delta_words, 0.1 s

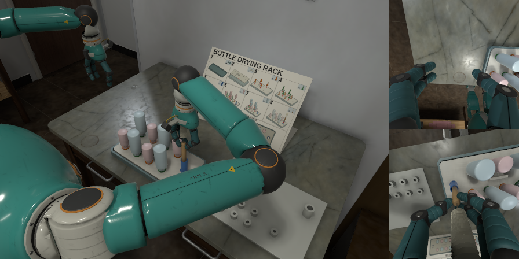R -22 593 613, -3 100 4, -73 -5 68, 4, tips 0 -10 145, 12 13 146, -12 8 146. L -349 546 915, 0 100 1, 80 1 -60, 69, tips 0 44 146, 12 -43 146, -12 -43 147. Base. Camera 1508, 1 66 75, 100 -1 0

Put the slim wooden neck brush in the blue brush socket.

R down 21 tipaway 0 close 4t500505498i500492497m500499500 L right 0 open 1t500500500i500500500m500499500
